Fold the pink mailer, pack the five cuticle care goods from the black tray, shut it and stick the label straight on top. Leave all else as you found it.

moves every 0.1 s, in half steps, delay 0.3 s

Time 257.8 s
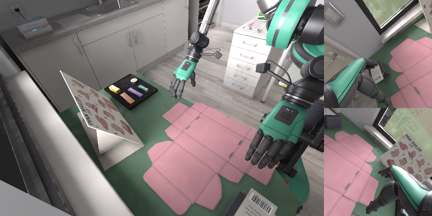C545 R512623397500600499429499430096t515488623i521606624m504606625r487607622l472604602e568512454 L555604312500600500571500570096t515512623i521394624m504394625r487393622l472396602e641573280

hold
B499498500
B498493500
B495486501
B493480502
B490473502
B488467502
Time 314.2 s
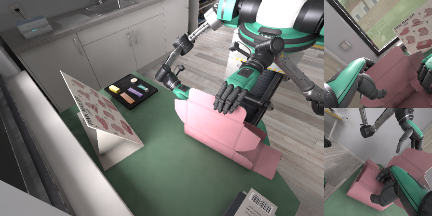C545 R523636379530591473569459440045t515517625i521577625m504577625r488577622l473580609e517608483 L538600349471593476571537560060t515491625i521415625m504416625r487415621l472413610e638613353

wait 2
R500514494507498507500t500505500i500494500m500495500r500495500l500495500
R502528487514496515500
R502536482516496518500t500505500i500494500m500495500r500495500l500496500
R501536483515496519500t500505499i500497499m500498500l500497500
R500532489514498517500t501516496i500492498m500495499l500498500 Li501501500
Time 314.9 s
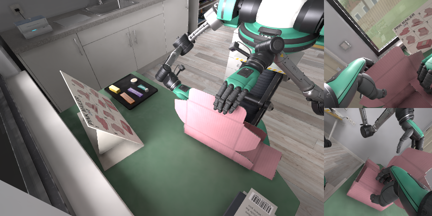C545 R523638379528593476570463439040t515519625i521574626m504575625r488575622l472577609e517608480 L538600349471593476571537560060t515491625i521415625m504416625r487415621l472413610e638613353

R502524496512498516500t500509498i500496499m500498500r500495500l500494500 L500500500i500501500
R501522499512498513500t500504500i500498500
R504524499512498513500i500497500
R506530497512500516500m500499500
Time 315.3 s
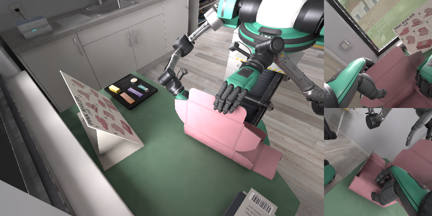C545 R523643376518597485575476438031t516524624i521569625m504572625r488571622l472573609e516607476 L538600349471593476571537560060t515491625i521416625m504416625r487415621l472413610e638613353

R503530497511500515500t500505499i500497500m500498500l500498500
R501526499508500509500t500507499i500496500m500497500
R501522501504500504500t500506499m500498500l500498500e499496496
R503520500503500503500t500503500i500498500r500499500l500498500
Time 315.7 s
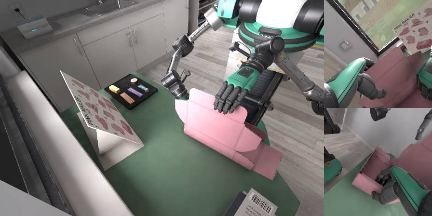C545 R523648376508599493577489437028t515525624i521568625m504570625r488567622l472568609e516606473 L538600349471593476571537560060t515491625i521416625m504416625r487415621l472413610e638613353

R503518500t501501500m500501500
Rt501500500i500500499
R500506500
R500502500499500501500i500501500
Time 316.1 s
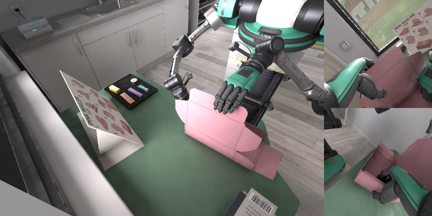C545 R523652376504600498577496437025t515527624i521566625m504567625r488566622l472566609e516605472 L538600349471593476571537560060t515491625i521416625m504416625r487415621l472413610e638613353

Rt500501500
hold
Rt500504499i500497500m500499500
R497500503501498499500t502518495i499490498m500496499r500497499
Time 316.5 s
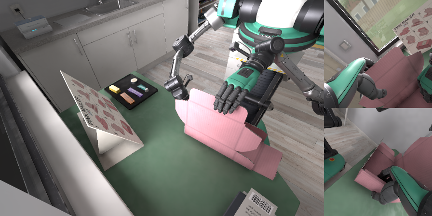C545 R523654376503600498577496437027t516526624i521567625m504569625r488566622l472565609e516606472 L538600349471593476571537560060t515491625i521416625m504416625r487415621l472413610e638613353

R496500504t502521494i499489497m500495498
R496498504499496499500t502520494i499488497m500494499r500497499l500499500
R496498504t502519494i500487496m500494498r500496499
R494498505500496500500t502520494i500486496l500498500
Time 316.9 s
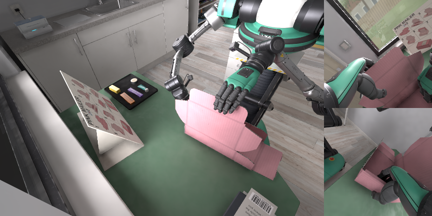C545 R523654377503600498578496438022t516529624i521566625m504567625r488566621l472565609e516606472 L538600349471593476571537560060t515491625i521416625m504416625r487415621l472413610e638613353

R494500505500496500500t501521493i500486496m500494498 Li500499500
R496500504t501520493i499485496m500494499r500497499l500498500
R496500504499498499500t501520492i499485495m500494498r501497499
Rt502520492i499484495m501494498r500499500l500498500
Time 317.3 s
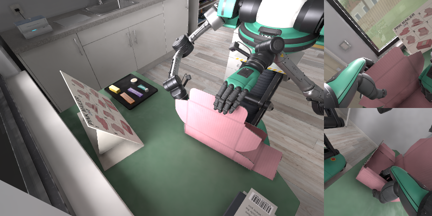C545 R522654377504600497579495439016t516533623i521564625m504564624r487564621l472564609e516606472 L538600349471593476571537560060t515491625i521416625m504416625r487415621l472413610e638613353

Rt502520491i499485494m501494498r500499500l500498500
Rt502518493i499485495m500495499l500498500
Rt502520492i500484494m500494499r500499500l500498500
R500498500501498501500t502521491i500485494m500493498r500499500l500498500 L499494496t500498500i500503500m500503500r500503500l500502500
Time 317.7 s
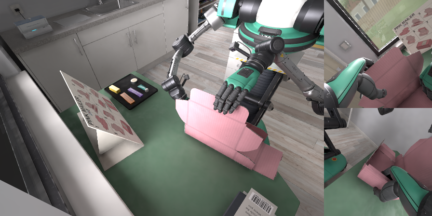C545 R521654378505600497580494441004t516540621i521559624m504560623r488561620l472561609e516605473 L538600349471593476571537560060t515491625i521415625m504416625r487415621l472413610e638613353

R502500496504496504500t502522490i500484494m500492497r500499500l501497500 L485468475501494499500t500493500i500509500m500505500r500505500l500507500
R504500493505496509500t501517493i499486495m500494498 L479440460503488497500t500490500i500505500m500505500r500505500l500509500
R503500494504498507500t501513495i499489496m500495498l500498500 L495430483503490497500t500496500i500505500m500505500r500505500l500503499
Rt500511496i499491497m501496499 L520440525t500496500i500504500m500505500r500505500l500503500
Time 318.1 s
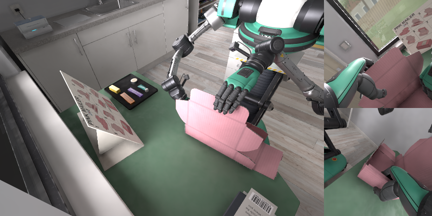C545 R521654378504600498581495441004t516540622i521558625m504559624r488560620l472559609e516605472 L538599348471593476571537560057t515490625i521417625m504418626r487417621l472415610e636612353

Rt500510497i500492497m501497499r500501501 L537470564i500503500m500501500e489494500
Rt500508497m500498499 L539502584t500492498i500504499m500502499
Rt500507497 L526534590497498500500t500499500i500501500m500501500
Rt500507498m500499500 L508552591t500501500
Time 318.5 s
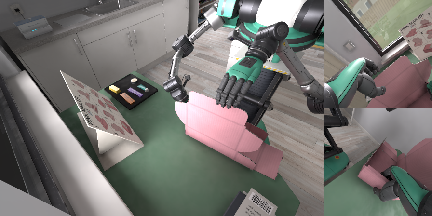C545 R521654377500600500582500442004t516538623i520558625m504558624r488559620l472557610e516605470 L537588346474594476568535564044t515483625i521424625m504424626r487423622l472422609e629607352

Rt500507498i500493498r500499500 L498562589499500501500
L497562588497502503500
Rt500507498 L497562588
Rm500498499 L496564583499500501500
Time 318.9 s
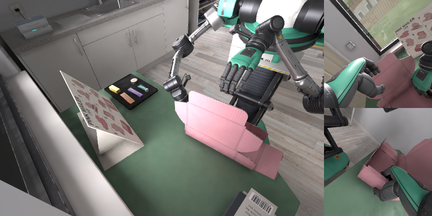C545 R521654377500600500582500442005t516537623i521558625m504558624r488560621l472557610e516605470 L543593363474593475567537565039t515480624i521426625m504425625r487425622l472423610e628611355

L487574572499500501500e499522528
L481584559497500503500e506520524
L476592544e510520523
L472594534499500501500e513522523
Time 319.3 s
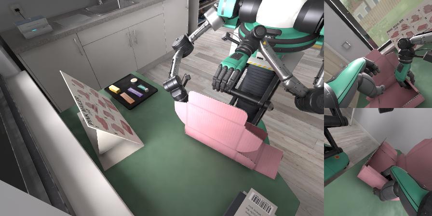C545 R521654377500600500582500442005t516537623i521557625m504558624r488559621l472556609e516605470 L542607383472592473566539564040t515481624i521426625m504425625r487425622l472423610e628618364

L477598522500500503500e518520519
L484594515500500503500e521518513
L493562507
L499524501
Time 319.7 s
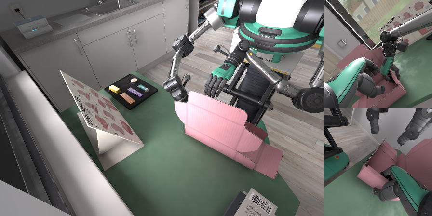C545 R521654377500600500582500442005t516537623i521557625m504558624r488559621l472556609e516605470 L538623391471591471566541563040t515481624i521426625m504425625r487425622l472423610e629621367

hold
hold
hold
hold
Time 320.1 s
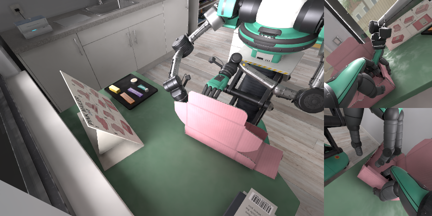C545 R521654377500600500582500442005t516537623i521557625m504558624r488559621l472556609e516605470 L536636393470591471565542563040t515481624i521426625m504425625r487425622l472423610e632623369

L501498501
hold
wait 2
L500518500
L499534499
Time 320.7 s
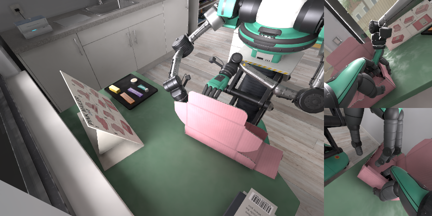C545 R521654377500600500582500442005t516537623i521557625m504558624r488559621l472556609e516605470 L536636393469591471565542563040t515481624i521426625m504425625r487425622l472423610e632623369

Rt500506499l500499500 L502540496
L502536496
L503542494
Rt500508498i499493498l501499500 L503550492
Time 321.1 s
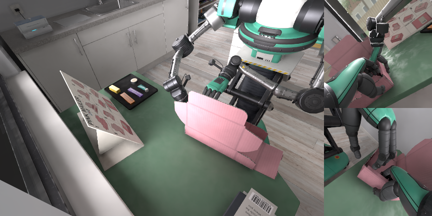C545 R521654377500600500582500442006t516537624i521557625m504558624r488559621l472556610e516605470 L535641393469590471565543563040t515481624i521425625m504425625r487425622l472423610e634624370

L502548490502498493500i501504501
Li501506501
Rt503509497i500493498m500498500l500499500 Li500509501
Li499510501
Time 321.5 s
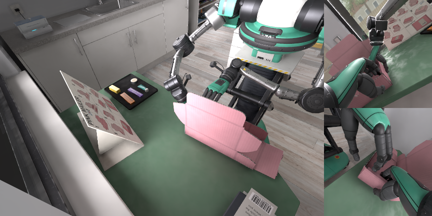C545 R522654378500600500582500442006t514536624i521557625m504557624r488559621l472555610e516605470 L536642393465589470564546562043t515481624i521420625m504425625r487425622l472423610e636624370

Li499512501
Li499512500
L498540486i499513500
L496524487i499514499e492496497
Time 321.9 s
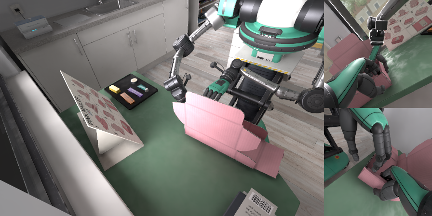C545 R522654378500600500582500442005t514536624i521556625m504557625r488559621l472555610e516605470 L536642393463588469563548562043t515481624i522420625m504425625r487425622l472423610e636625370

L496506490i499515499e485494495
R497500497 L495488494i499515499
L497468500505500490500
L500442503i500510498
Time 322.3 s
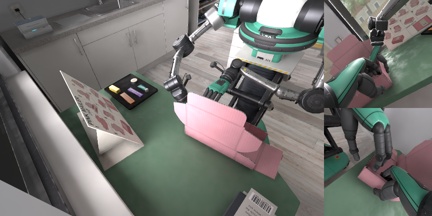C545 R522654378500600500582500442005t515536624i521556625m504557625r488559621l472555610e516605470 L536642393465588469563547562042t515481624i521423626m504425625r487425622l472423610e636625369

R497500503 L500426503502502496500i500497500
R482500516500502500500 L496440496502508496500i500491501
R462500530500504500500 L492464488502514496500i500491501e497482479
R451500538500506500500 L491480484503516494500e505482473
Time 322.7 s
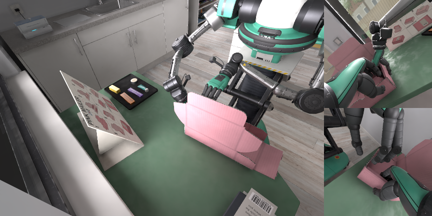C545 R521654377500600500582500442005t515536624i521556625m504557625r488559621l473555610e515605470 L536634393469590471565543563035t515481624i521436625m504425625r487425622l472423610e632624369

R449502539500506500500i499492497l500498499 L491480484504518496500i500498500e508484473
R450502541500506500500 L492482486503518497500
R450500541501506501500 L492480483503518497500
R450500541500506500500 L491480481503518497500
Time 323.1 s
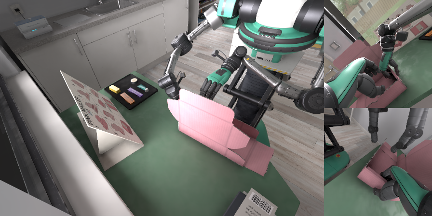C545 R514654383500600500580500440005t515536624i521557625m504557625r488559621l473555610e514604475 L534626390470592475572539557040t515481624i521427626m504425625r487425622l472423610e631620366

R451500538500506500500 L491480484504518496500
R451500538500506500500 L491480484503518497500
R455500537501506499500 L492482486503516497500
R469500526 L496490490501510499500
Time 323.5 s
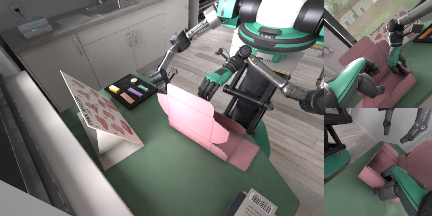C545 R504654391500600500577499437005t515536624i521556625m504557625r488559621l472554609e513602481 L532623387469593481580537548040t515481624i521426626m504425625r487425622l472423610e632618361

L499494496
hold
L500500500500500500500
Rt501507498i500494498l499500500 L503502494501502499500t500502500i500497500m500498500r500498500l500497500
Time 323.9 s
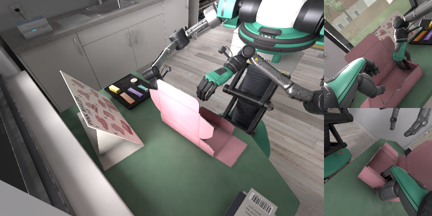C545 R496654398501600500575499434005t515536624i521556625m504557625r488559621l472554609e512601485 L531620385469594485585534541040t515481624i521426626m504425625r487425622l472423610e634615358

Rt500503500i500498500m500499500l499500500 L520508463504512499500t500508500i500492500m500492500r500493500l500492500
R500498500t500499500i500501500m500501500r500501500l500501500 L538514426507520499500t500510500i500490500m500491500r500491500l500490500
Rt500499500i500501500m500502500r500502500l500501500 L550518404510526499500e615464442
Rt500498500i500502500m500502500r500503500l501502500 L552516403513528499500
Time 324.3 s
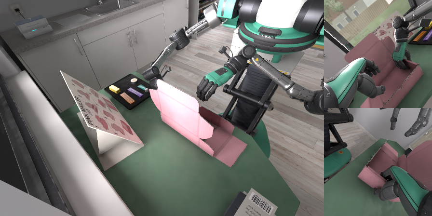C545 R496654398501600500575499434006t515536624i521557626m504557625r488559621l472554609e512601485 L532620383469594487586533538046t515483624i521423626m504422626r487422622l472420610e637615356

Rt500498500i500502500m500503500r500503500l500503500 L550516404513530499500
R500494500t500495499i500506499m500506500r500505500l500507500 L549520406513530499500
R503470497499504501500t500491499i500510499m500510500r500509500l498514500 L542528404513528499500
R504442493499506501500t500492500r500506500l500513500 L535536402513528499500
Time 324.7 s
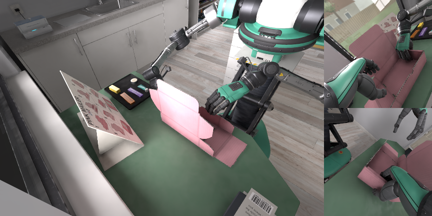C545 R496654397501600500575500434010t515534625i521559626m504559625r488562621l472556609e512601485 L541623366469595499592530526060t515491624i521416626m504416625r487416622l472413610e654609347

R507424490500510500500e487474509 L526548405513528499500
R510426490501514499500l501503500 L519556406513526499500
R514442495504524496500 L513562408511526498500
R519462496504534493500l500501500 L505560411510526499500
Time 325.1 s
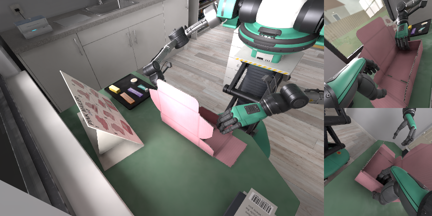C545 R497646397500600499573500432028t515525624i521569625m504569625r488570621l472570609e511599486 L548630347471595513596528508060t515491624i521416626m504416625r487416622l472413610e669598341

R523478498504538493500 L482554421508522500500
R523486498502538493500 L457544433506514500500
R521492499502538493500 L442534470
R520496501504538493500 L438524506
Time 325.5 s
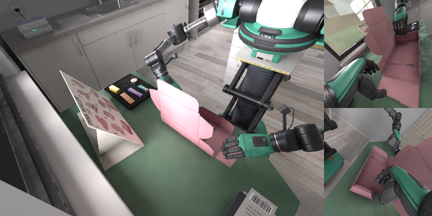C545 R500635396503600502559500420030t515524624i521569625m504569625r488570621l472572609e510595490 L550642329476594525596527493060t515491624i521416626m504416625r487416622l472413610e665598341

R523496501504538493500 L443516536
R523496501504538493500 L453512546
R521498499503538492500 L472504532499500501500
R520500501503538492500 L490502512
